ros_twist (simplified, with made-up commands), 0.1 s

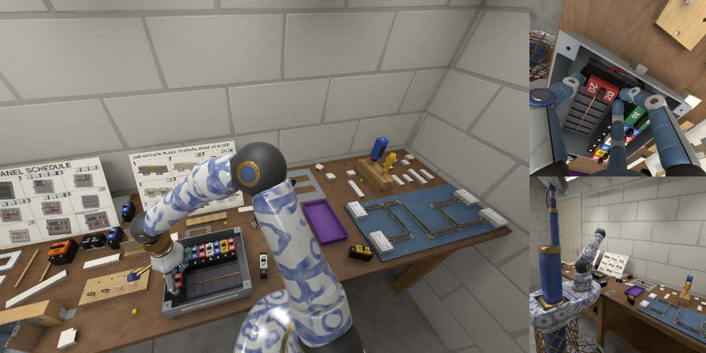R 362 331 958, 0 1 -100, 100 0 0, 39, tips 0 -60 147, 10 6 147, -10 6 147. Base. Camera 21 130 1624, 72 -18 -67, -25 -97 0

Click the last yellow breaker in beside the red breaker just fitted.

twist: {linear: {x: 0.000, y: 0.001, z: 0.044}, angular: {x: 0.00, y: 0.00, z: 0.00}}
gripper: {position: 0.039}
thumb: {thumb_x: 0.000, thumb_y: 0.000, thumb_z: 0.000}
index: {index_x: 0.000, index_y: 0.000, index_z: 0.000}
middle: {middle_x: 0.000, middle_y: 0.000, middle_z: 0.000}
cmd_vel: {linear: {x: 0.000, y: 0.000}, angular: {z: 0.00}}
